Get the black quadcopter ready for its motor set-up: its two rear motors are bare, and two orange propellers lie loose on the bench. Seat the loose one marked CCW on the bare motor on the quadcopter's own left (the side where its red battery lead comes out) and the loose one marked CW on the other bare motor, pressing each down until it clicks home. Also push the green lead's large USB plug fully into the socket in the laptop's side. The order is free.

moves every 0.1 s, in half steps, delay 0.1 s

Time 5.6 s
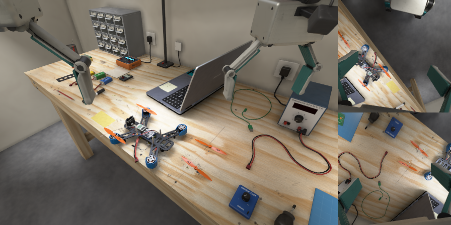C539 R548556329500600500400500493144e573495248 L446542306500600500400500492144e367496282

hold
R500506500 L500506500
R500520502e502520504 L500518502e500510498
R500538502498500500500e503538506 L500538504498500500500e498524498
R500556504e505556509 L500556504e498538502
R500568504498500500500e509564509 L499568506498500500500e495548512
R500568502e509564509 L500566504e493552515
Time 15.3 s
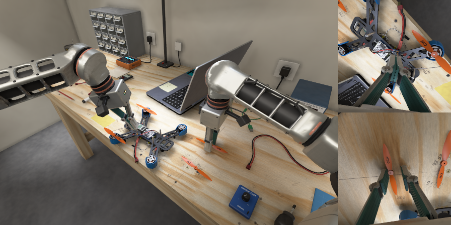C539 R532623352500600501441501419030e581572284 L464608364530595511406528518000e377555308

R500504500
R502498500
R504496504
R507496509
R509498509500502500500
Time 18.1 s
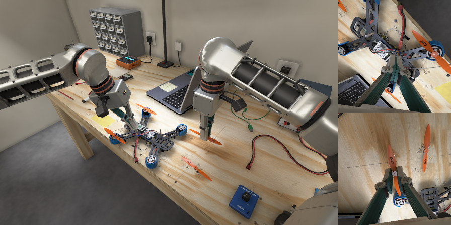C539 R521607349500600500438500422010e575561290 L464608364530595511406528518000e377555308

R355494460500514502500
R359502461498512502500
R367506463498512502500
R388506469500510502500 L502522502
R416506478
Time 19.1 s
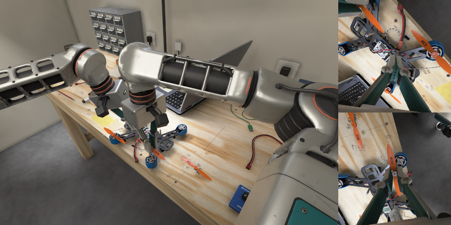C539 R481607338500600500429500430010e557552303 L464608364530595511406528518000e377555308

hold
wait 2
R500502504
R501502506
hold
hold
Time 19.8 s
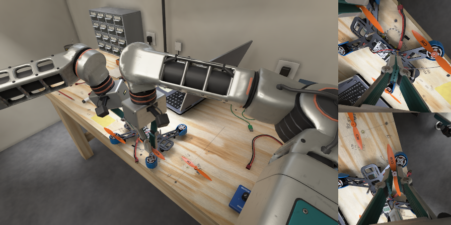C539 R482606338500600500429500430010e557552303 L464608364530595511406528518000e377555308

hold
R500504496
R499508486498500498500
R500512476
R501516472498500498500
R500518476498500498500
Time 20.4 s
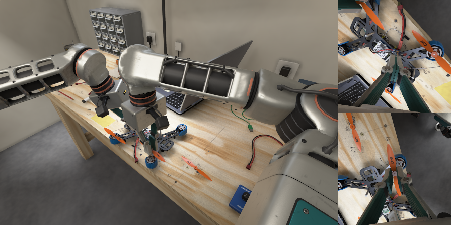C539 R482608335501600500429501430010e558552302 L464608364530595511406528518000e377555308

R500520484
R501518494
R502516500
hold
hold
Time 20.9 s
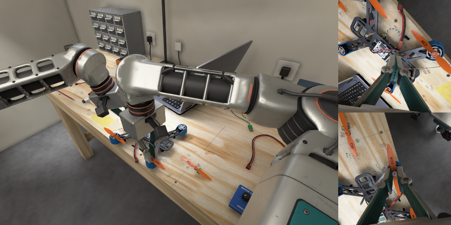C539 R482611332502600499429501430010e559553302 L464608364530595511406528518000e377555308

hold
R502500504
R500498504
R500498504502500498500
R500498504504500498500
R500504504
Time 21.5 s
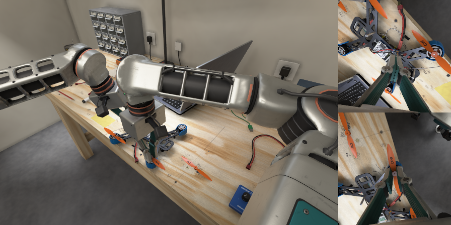C539 R481611332502600500429502430010e558552302 L464608364530595511406528518000e377555308

R500508504
hold
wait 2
R500502504
R500498504
R499496506498500502500
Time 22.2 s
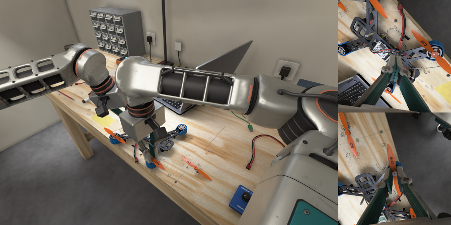C539 R481611332502600501429502430010e558553302 L464608364530595511406528518000e377555308

R499498506498500504500
R499502506497500506500
R500508504498500504500
hold
hold
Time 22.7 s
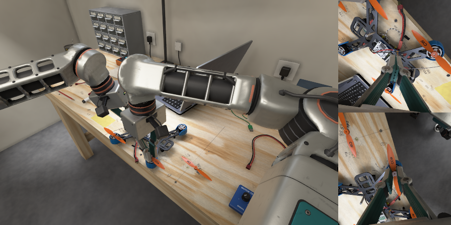C539 R481611333500600499429500430010e559553302 L464608364530595511406528518000e377555308

R502502502
R502498502
R502496502498500498500
R500498502499500494500
R500504502
R500510502
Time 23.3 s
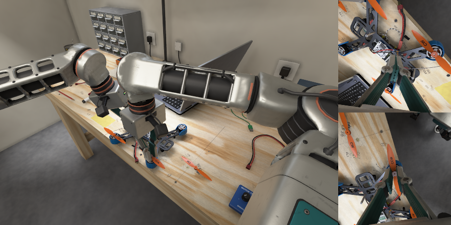C539 R481610333502600499429501430010e558552302 L464608364530595511406528518000e377555308

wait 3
R502500502
R502498502
R502496502502500502500
R500498500504500502500
R500504500504500502500
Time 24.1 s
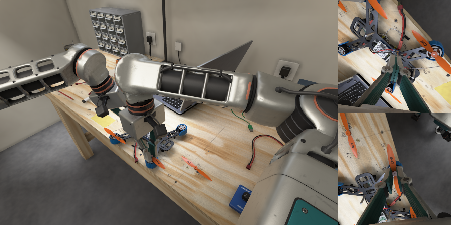C539 R481610332502600499429501430010e558552302 L464608364530595511406528518000e377555308

R500510502
hold
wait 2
R502500502
R502498502
R502496504496500498500
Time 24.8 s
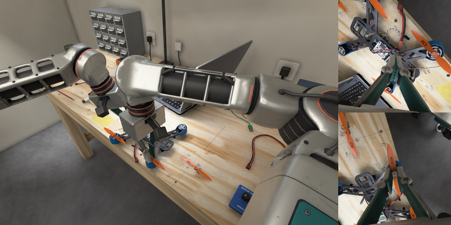C539 R481610332502600501429502430010e559552302 L464608364530595511406528518000e377555308

R500498504494500497500
R500504504494500497500
R500510504
R502510502498500500500
hold
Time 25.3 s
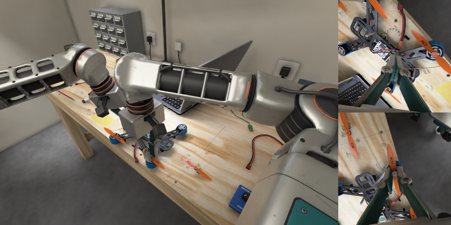C539 R481611332503600498429501430010e557552303 L464608364530595511406528518000e377555308

hold
R502500502
R502498502
R502496502502500502500
R500498504503500506500
R500504502
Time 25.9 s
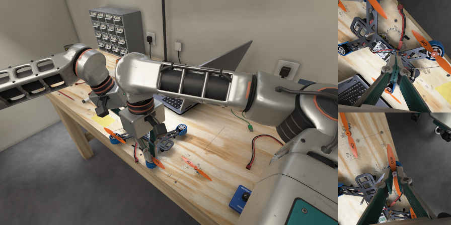C539 R481610332502600499429500430010e558552302 L464608364530595511406528518000e377555308

R500510502
hold
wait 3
R502500504
R502498504
R502496504504500500500
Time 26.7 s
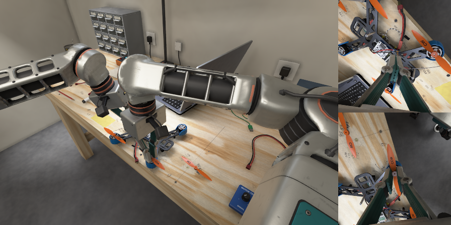C539 R481610332500600499429500430010e559553302 L464608364530595511406528518000e377555308

R500498502506500501500
R500504502506500501500
R500510502
hold
hold
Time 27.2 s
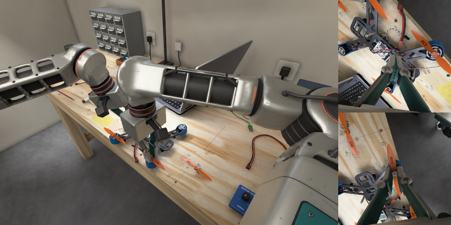C539 R481611332500600503429502430010e560553301 L464608364530595511406528518000e377555308

hold
R502502502
R502498502
R502496502496500500500
R500498504492500497500
R500504504
R500510504
hold
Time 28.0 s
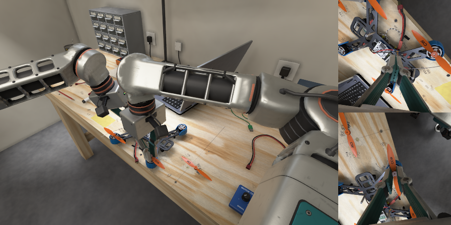C539 R481610332501600499429500430010e559552302 L464608364530595511406528518000e377555308

R502506502
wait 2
R502502502
R502498502
R502498502504500502500
R500498502506500503500
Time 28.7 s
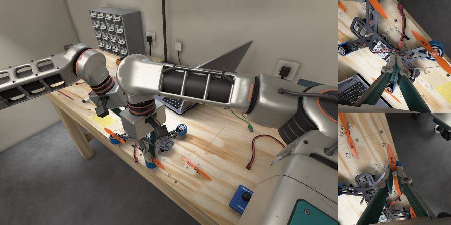C539 R481610332501600500429501430010e559552302 L464608364530595511406528518000e377555308

R500504500506500503500
R500508500
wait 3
R500502504
R502498504
R502498504498500502500
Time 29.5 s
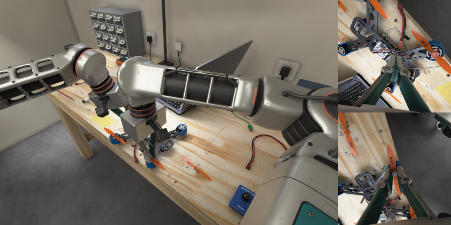C539 R481611332500600502429502430010e560553301 L464608364530595511406528518000e377555308

R502498504496500502500
R500504504494500501500
R500508504
hold
R502506502
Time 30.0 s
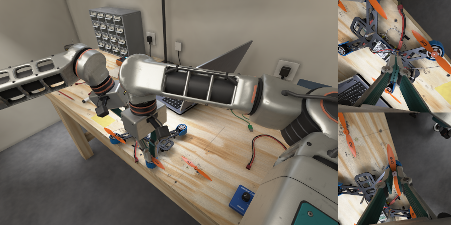C539 R481611332499600500429499430010e560553301 L464608364530595511406528518000e377555308

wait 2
R502502502
R502498502500500500500
R502498500502500498500
R502498500504500498500
R502502500
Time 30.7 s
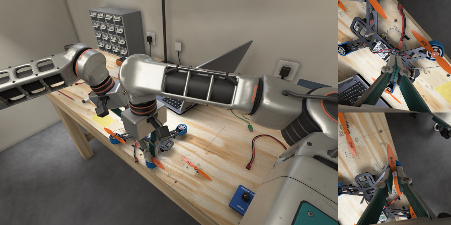C539 R481610332500600501429500430010e560553301 L464608364530595511406528518000e377555308

R502506502
R502508502
R502510502
hold
hold
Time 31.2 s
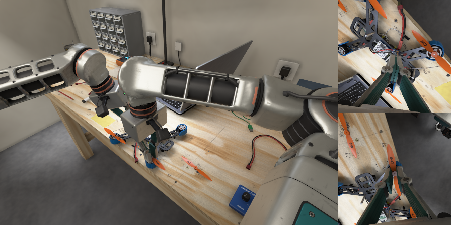C539 R482611332500600502429501430010e560553301 L464608364530595511406528518000e377555308

R502502502
R502498502
R500498504496500500500
R499498506492500499500
R499502506
R502506504
R502508502
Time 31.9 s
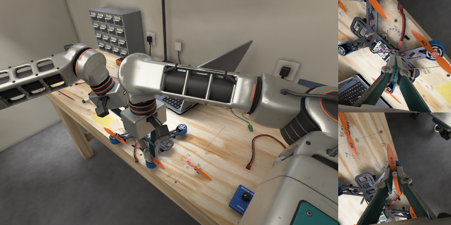C539 R482610332500600498429499430010e559553302 L464608364530595511406528518000e377555308

R502510502
hold
hold
hold
R500508502
R500512502
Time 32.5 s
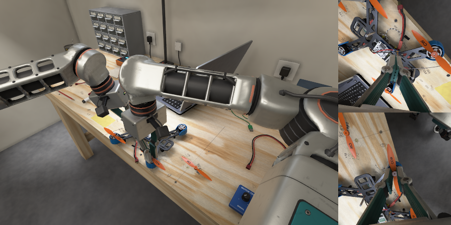C539 R482611332500600499429499430010e559553302 L464608364530595511406528518000e377555308

R502516502
R502520502
hold
R502520502
hold
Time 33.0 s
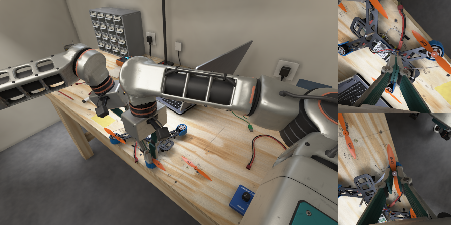C539 R482612332500600499429499430010e560554302 L464608364530595512406528518000e377555308

hold
R502508502
R502500502498500500513
R502498502
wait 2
R502498504500500500506
R508490503
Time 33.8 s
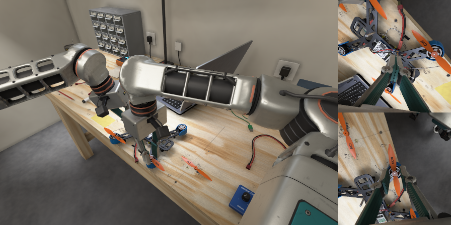C539 R482611332500600498429499430028e559553302 L464608364530595511406528518000e377555308

R522482502
R556482499500502500500
R591490496500504500500
R625504496502504500500
R639518495502504500500
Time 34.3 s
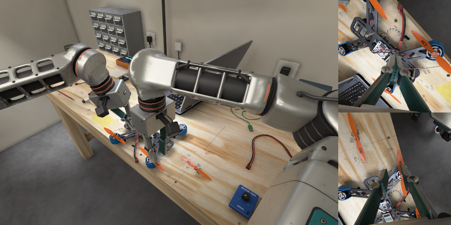C539 R492608332500600499428499431030e569554293 L464608364530595511406528518000e377555308

R629542496
R605562496500504498500
R568572498 L500522502
R538568500
R516552501
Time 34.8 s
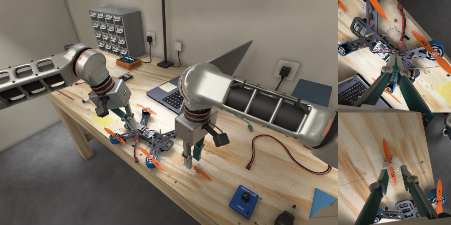C539 R515618330500600500426500433030e583565280 L464608364530595511406528518000e377555308

R504536502
R502520502
hold
hold
R500506502500500500470
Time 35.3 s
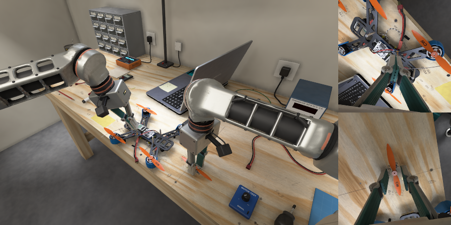C539 R517623330500600500426500433030e583567280 L464608364530595511406528518000e377555308

hold
hold
hold
hold
hold
R502500504
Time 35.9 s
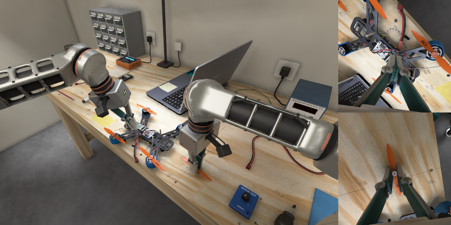C539 R517624330500600500426500433010e583567280 L464608364530595511406528518000e377555308

R502486504
R499464506500498500500
R497436514500492500500
R491420529498482500500
R480424564498462500500
R469440598498440500500
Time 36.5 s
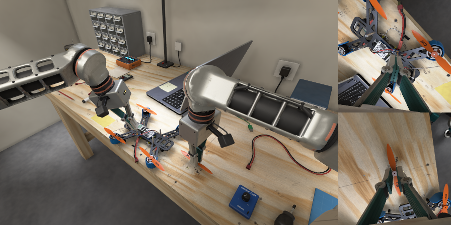C539 R516612333500600500431500428010e580561283 L464608364530595511406528518000e377555308

R460464627500422500500
R457482639502414500500
R457498637502414500500
R460506627502422500500e412538584
R468510601504438500500e425538567
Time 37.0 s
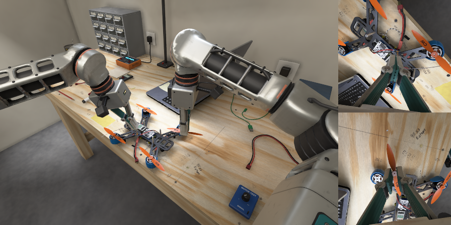C539 R507605360500600498482498402010e561562303 L464608364530595511406528518000e377555308

R479510574504456500500e446528545
R490508543504474498500
L502522502
hold
hold
